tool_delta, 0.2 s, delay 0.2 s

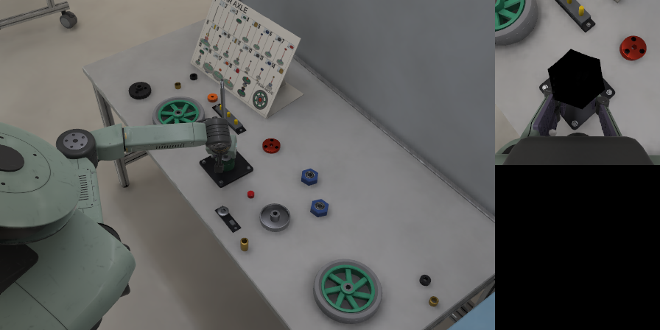R -73 1267 1172, 5 87 49, 99 0 -11, 34. Base. Camera 1334, 0 75 66, 100 0 0

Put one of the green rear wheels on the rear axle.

R499499497500500500511 B500500500
